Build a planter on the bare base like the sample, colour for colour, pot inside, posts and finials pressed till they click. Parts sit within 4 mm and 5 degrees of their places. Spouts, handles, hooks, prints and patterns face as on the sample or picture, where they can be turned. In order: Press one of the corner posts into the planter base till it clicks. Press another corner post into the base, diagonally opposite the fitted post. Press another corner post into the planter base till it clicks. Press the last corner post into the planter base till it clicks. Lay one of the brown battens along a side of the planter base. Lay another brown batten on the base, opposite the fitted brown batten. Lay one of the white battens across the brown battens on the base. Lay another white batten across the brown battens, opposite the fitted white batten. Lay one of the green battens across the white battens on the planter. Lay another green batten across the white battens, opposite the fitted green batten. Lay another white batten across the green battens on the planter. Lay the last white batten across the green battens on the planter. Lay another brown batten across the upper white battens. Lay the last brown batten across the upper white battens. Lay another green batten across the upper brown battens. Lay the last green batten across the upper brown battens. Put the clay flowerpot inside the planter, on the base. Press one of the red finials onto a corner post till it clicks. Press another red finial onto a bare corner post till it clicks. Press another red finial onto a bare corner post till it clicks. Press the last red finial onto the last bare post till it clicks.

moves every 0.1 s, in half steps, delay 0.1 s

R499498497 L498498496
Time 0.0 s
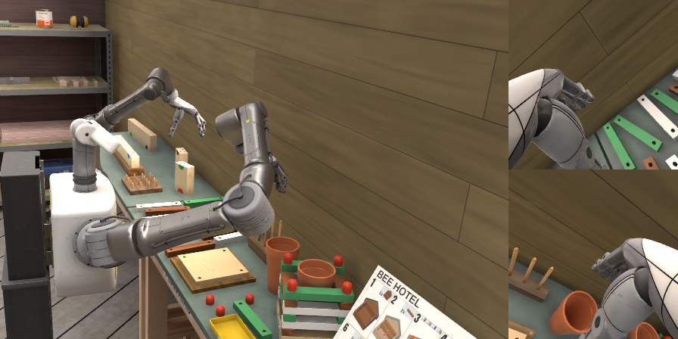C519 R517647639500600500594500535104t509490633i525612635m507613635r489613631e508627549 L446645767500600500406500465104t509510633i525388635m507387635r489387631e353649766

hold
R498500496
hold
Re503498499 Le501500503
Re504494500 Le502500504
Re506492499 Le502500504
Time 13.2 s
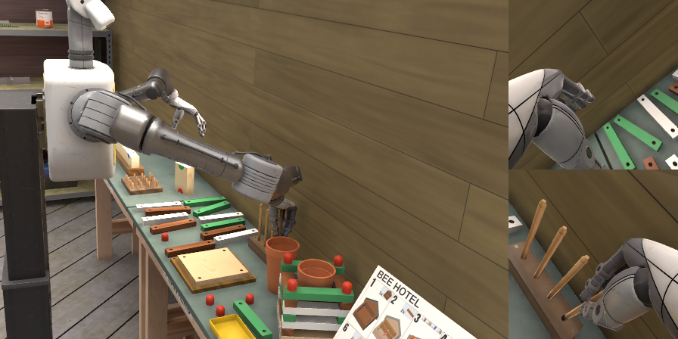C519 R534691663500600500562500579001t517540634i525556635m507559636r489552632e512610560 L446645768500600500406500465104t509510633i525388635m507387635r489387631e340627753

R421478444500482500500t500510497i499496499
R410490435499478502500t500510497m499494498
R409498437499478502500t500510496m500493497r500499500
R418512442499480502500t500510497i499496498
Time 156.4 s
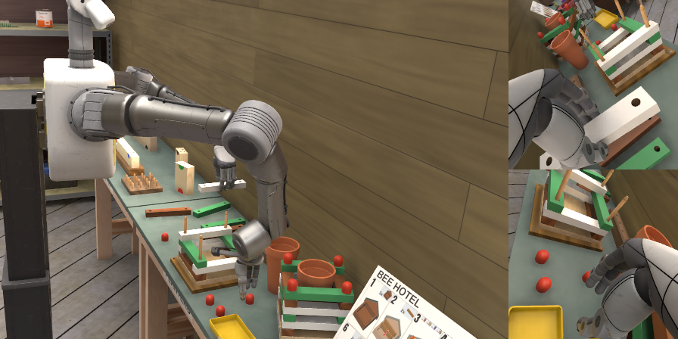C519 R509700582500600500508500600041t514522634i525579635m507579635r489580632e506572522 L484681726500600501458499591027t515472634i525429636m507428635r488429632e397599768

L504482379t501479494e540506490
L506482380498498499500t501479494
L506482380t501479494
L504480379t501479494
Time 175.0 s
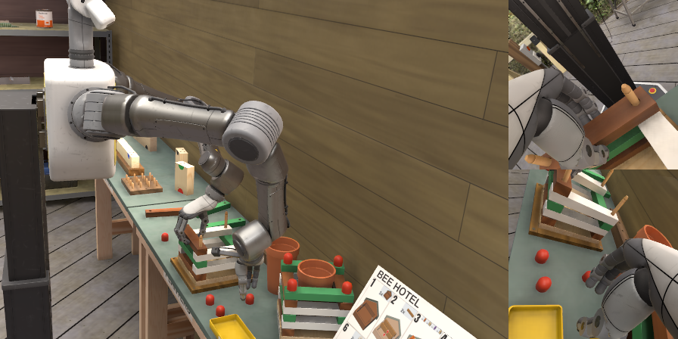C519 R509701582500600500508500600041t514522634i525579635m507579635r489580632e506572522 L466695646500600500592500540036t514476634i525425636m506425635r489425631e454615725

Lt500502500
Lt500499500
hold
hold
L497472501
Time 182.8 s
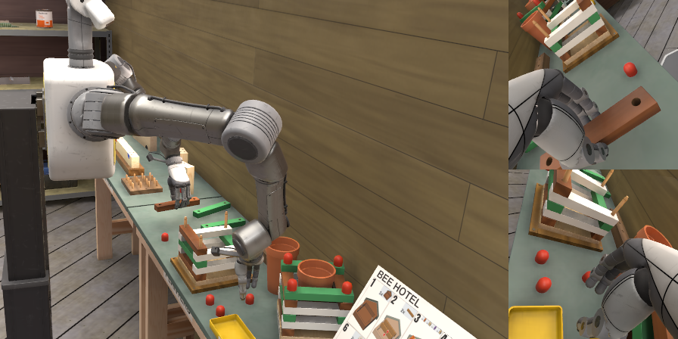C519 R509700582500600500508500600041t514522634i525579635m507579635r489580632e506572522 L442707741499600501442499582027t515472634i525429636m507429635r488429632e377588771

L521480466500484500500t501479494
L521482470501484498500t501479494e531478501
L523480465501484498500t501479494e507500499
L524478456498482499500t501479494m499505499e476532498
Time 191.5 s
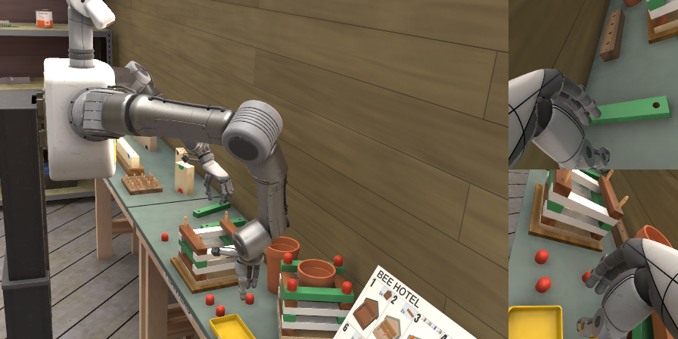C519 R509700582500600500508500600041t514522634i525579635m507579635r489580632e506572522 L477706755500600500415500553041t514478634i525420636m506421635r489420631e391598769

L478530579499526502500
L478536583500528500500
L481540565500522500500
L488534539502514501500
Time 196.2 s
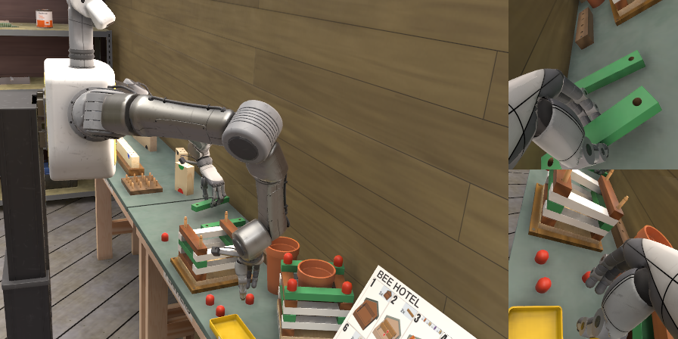C519 R509700582500600500508500600041t514522634i525579635m507579635r489580632e506572521 L470713763500600500431500572027t515473634i525430635m507430635r489430632e388605768

L470454388500510500500t501478494
L473454390500512500500t501478494
L476456389497512501500t501478494e503460506
L479456387497510501500t501478494
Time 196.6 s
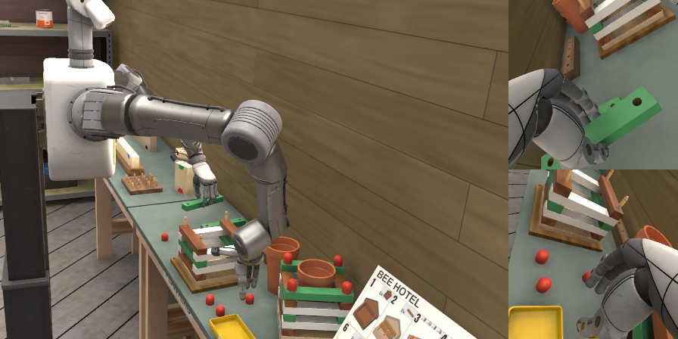C519 R509700582500600500508500600041t514522634i525579635m507579635r489580632e506572522 L464704741500600501436499577027t515473634i525430635m507430635r489430632e384595770

L487454389498510499500t501478494
L494454385498512499500t501478494
L502456387500512500500t501478494
L506456387500510500500t501478494r500504498
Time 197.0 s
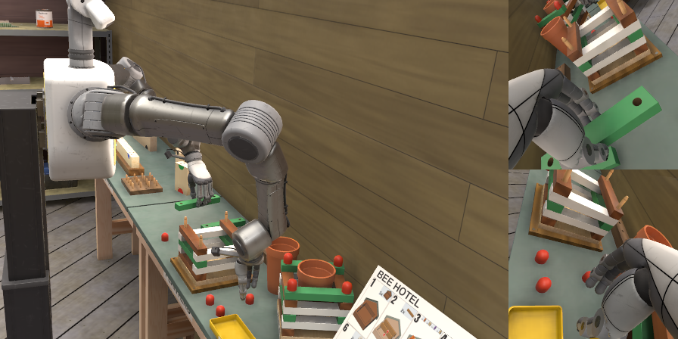C519 R509700582500600500508500600041t514522634i525579635m507579635r489580632e506572522 L462695718500600500443500582027t515473634i525430635m507430635r489430632e386593771

L515456388498510499500t501478494
L519456390498510499500t501478494
L525456391498510499500t501478494r500503499
L528456390498510499500t501478494
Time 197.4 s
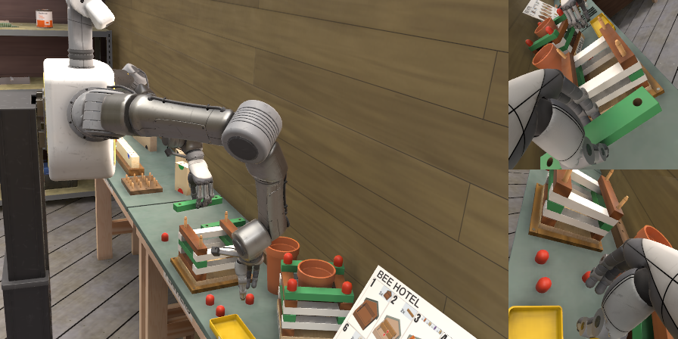C519 R509700582500600500508500600041t514522634i525579635m507579635r489580632e506572522 L466686696500600500448500586027t515473634i525430635m507430635r489431631e394601768

L530456394498512499500t501478494
L529458395500512500500t501478494
L522470412498508499500t501478494
L515490438498504499500t501478494
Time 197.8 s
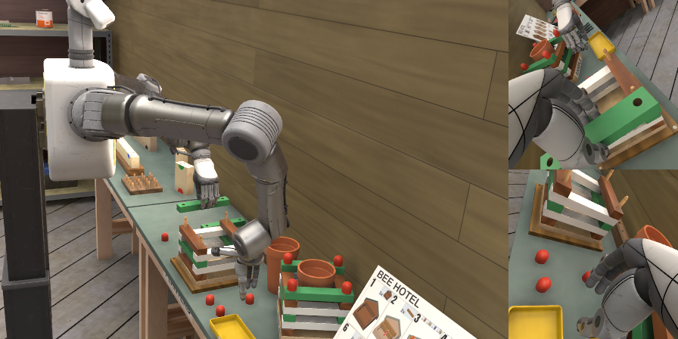C519 R509700582500600500508500600041t514522634i525579635m507579635r489580632e506572522 L472678674500600500455500589027t515473634i525430635m507430635r489430631e410608763

L505502469t501478494
L499502488500502500500t501478494
Lt501478494
Lt501478494
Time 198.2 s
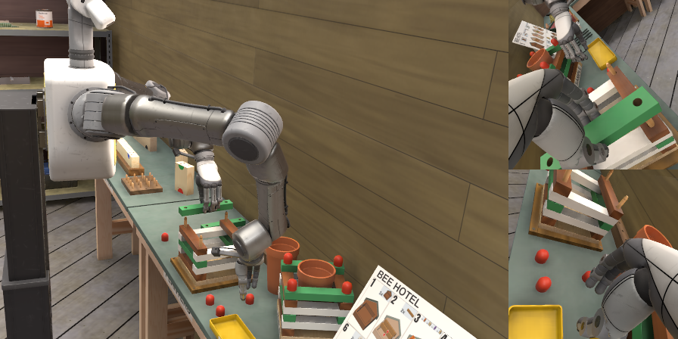C519 R509700582500600500508500600041t514522634i525579635m507579635r489580632e506572522 L474678668500600500457500590027t515473634i525430635m507430635r489430631e413610760

Lt501478494
Lt501478494
L497498501t501478494
L496498503t501478494
Lt501478494
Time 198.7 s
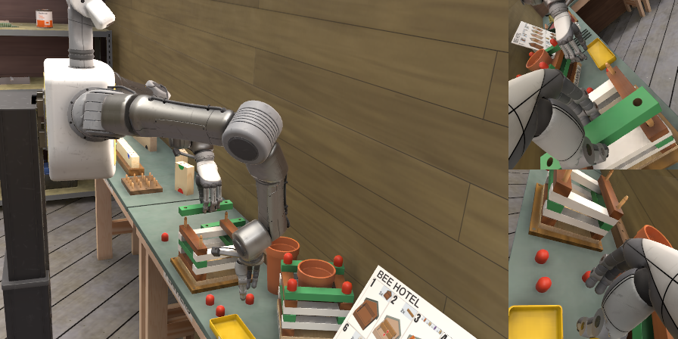C519 R509700582500600500508500600041t514522634i525579635m507579635r489580632e506572522 L474678668500600500457500590027t515473634i525430635m507430635r489430631e413610761

Lt501478494
Lt501478494
Lt501478494
L498502499t501478494
L501508498500504500500t501478494i499512497
L501514498500506500500t501478494
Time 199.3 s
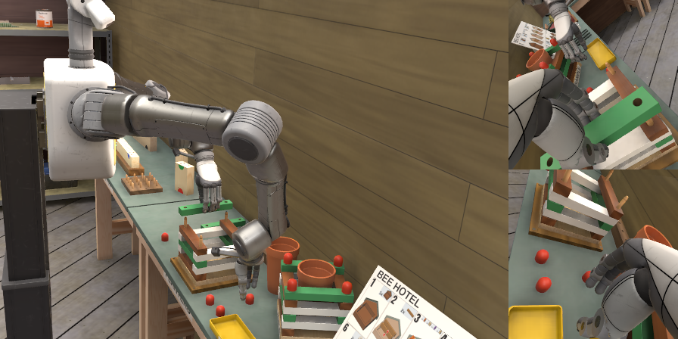C519 R509700582500600500508500600041t514522634i525579635m507579635r489580632e506572522 L474678668500600500457500590027t515473634i525430635m507430635r489430631e413610760

L501516498t501478494r500503499
L498518499t500478494
L498520499t500478494
L496524500t500478494
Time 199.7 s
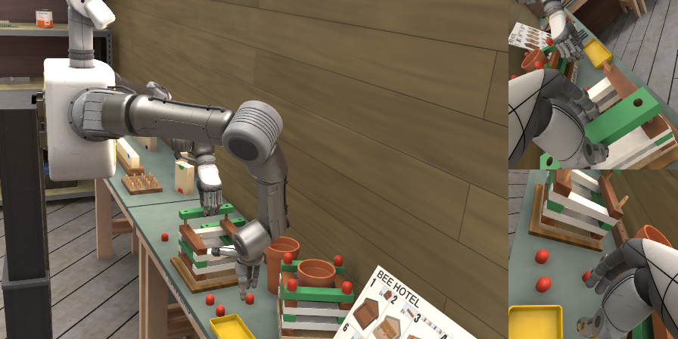C519 R509700582500600500508500600041t514522634i525579635m507579635r489580632e506572522 L474682668500600500459500591027t515473634i525430636m507430635r489430631e414612759

L496534500t500478494
L497536501t500478494
L498524499t500478494
L497512501500500500500t500487497i499508498m500503499r500502500
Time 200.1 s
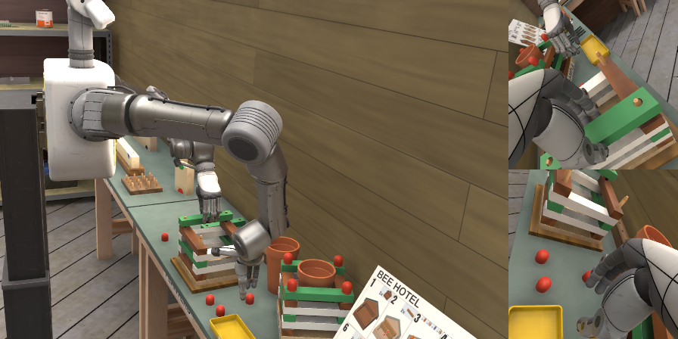C519 R509700582500600500508500600041t514522634i525579635m507579635r489580632e506572522 L474689668500600500459500591027t515473634i525430636m507430635r489430631e413616758

Lt500498500i500501500m500501500r500501500
Lt500501500i500499500m500499500r500499500
hold
Lt500500499i500499500m500499500r500498500
Lt500501500i500499500m500499500
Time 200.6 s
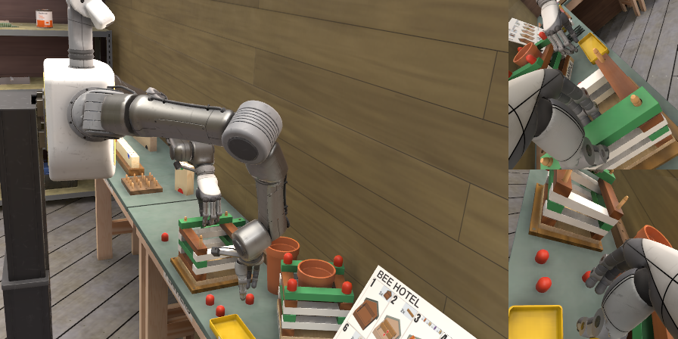C519 R509700582500600500508500600041t514522634i525579635m507579635r489580632e506572522 L474690668500600500459500591031t514475634i525428636m507428635r489428631e413616758

Lt499504500i500496500m500496500r500496500
Lt499506500i500491499m500493500r500492500
Lt499503500i500493499
Lt500499500
Li499500500
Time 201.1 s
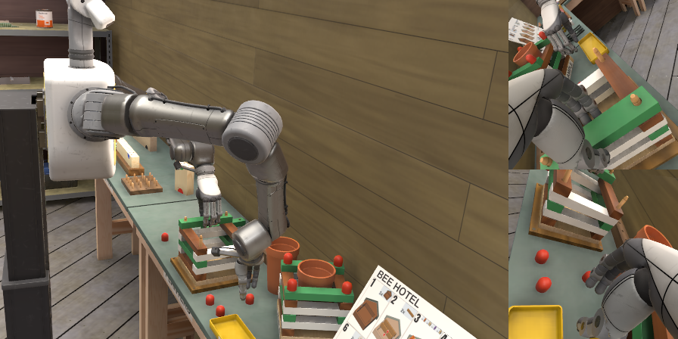C519 R509700582500600500508500600041t514522634i525579635m507579635r489580632e506572522 L474690668500600500459500591043t514480634i525420635m507422635r489421631e413616758

hold
hold
L498470499e513474505
L498442504e514452512
L502424526e502432522
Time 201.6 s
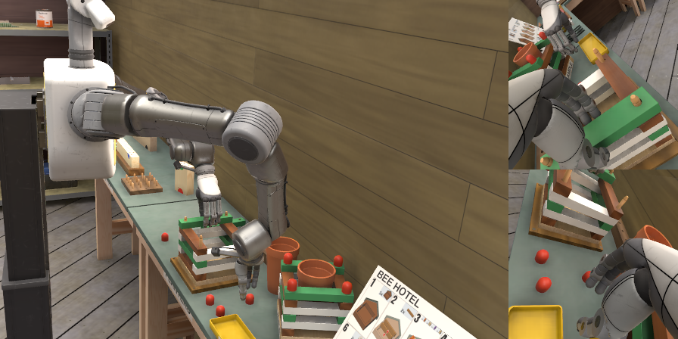C519 R509700582500600500508500600041t514522634i525579635m507579635r489580632e506572522 L474686668500600500459500591041t514478634i525421635m507421635r489420631e414612759

L505430550500498500500
L511470576500496500500
L513520593499494502500
L516552602499494502500
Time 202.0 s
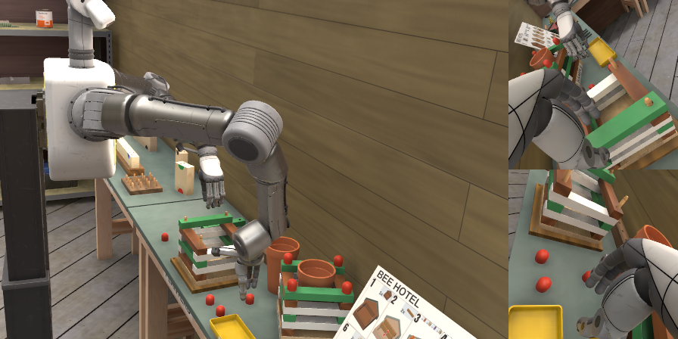C519 R509700582500600500508500600041t514522634i525579635m507579635r489580632e506572522 L476677680500600500458500591041t514478634i525421635m507421635r489420631e409600765

L515560599500494500500
L514562596
L514564596503496499500
L514562596503494499500
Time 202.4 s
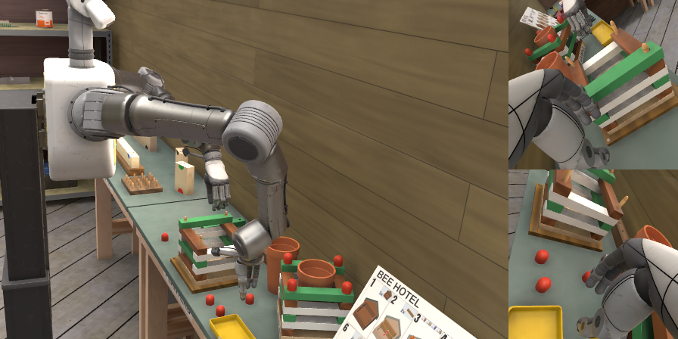C519 R509700582500600500508500600041t514522634i525579635m507579635r489580632e506572522 L479689700499600499455500589041t514478634i525421635m507421635r489420631e405599766

L514562596500494500500
L514560596500496500500
L514562596503496499500
L514560596503494499500
